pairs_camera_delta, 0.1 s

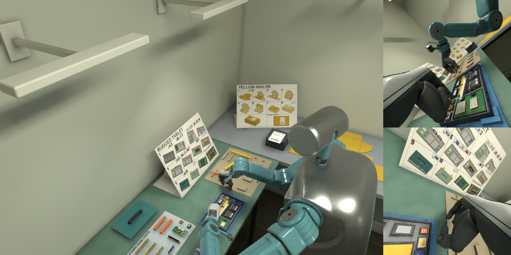R 178 314 1543, 4 88 48, -46 -41 79, 9, tips 17 29 106, 18 64 108, 7 43 74. L 111 410 1380, 9 42 90, -10 90 -42, 0, tips 21 -44 80, 17 -47 124, 6 -43 74. Base. Camera 1145, -2 -84 -55

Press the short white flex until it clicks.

R: position x=+2 y=-14 z=+20 rotation rx=+1.1 ry=+6.2 rz=+4.2 grip=+1 thumb thumb_x=+0 thumb_y=+0 thumb_z=+0 index index_x=+0 index_y=+0 index_z=+0 middle middle_x=+0 middle_y=+0 middle_z=+0 | L: position x=+12 y=-3 z=+13 rotation rx=+6.7 ry=+0.1 rz=-0.4 thumb thumb_x=+0 thumb_y=+0 thumb_z=+0 index index_x=-1 index_y=-1 index_z=+0 middle middle_x=+0 middle_y=+0 middle_z=+0 | base forward=+0 left=+0 turn_left=+0.0
